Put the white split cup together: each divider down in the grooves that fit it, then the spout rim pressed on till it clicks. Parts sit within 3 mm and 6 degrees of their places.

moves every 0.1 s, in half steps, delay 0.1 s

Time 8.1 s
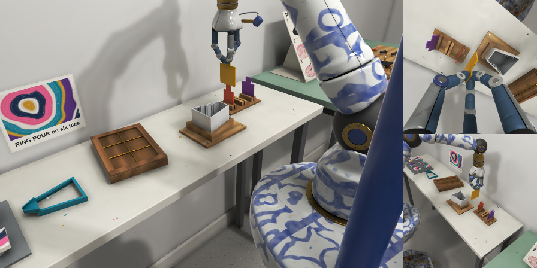C531 R514572480501600502425502434000t500491647i506504646m494504646e533498402

R445500409e499472436
R449500412
R453502419499500498500i484486487m516486487
R463510438
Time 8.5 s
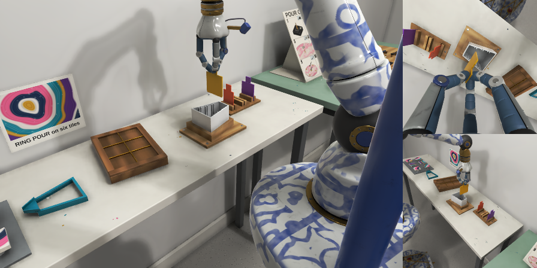C531 R503572461501600502425502434000t500491647i506504646m494504646e534492388

R475522459
R486530478
R495530491
R499518498
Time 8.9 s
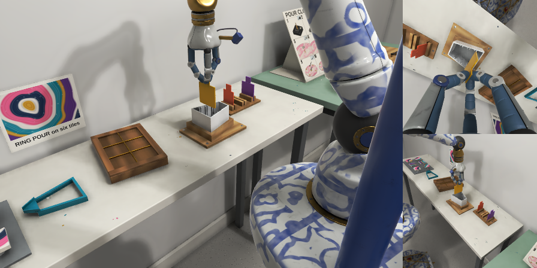C531 R499578453502600502425503434000t500491647i506504646m494504646e534490383

Rt500517490m515486488
R500500500
hold
hold
R501502502501498502500
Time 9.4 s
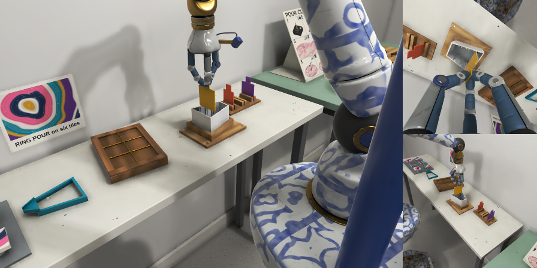C531 R499579453502600502425502434000t500491647i506504646m494504646e533490383

R499506503
R498508501501500502500
R498510501
R500512500i485486488m514485488
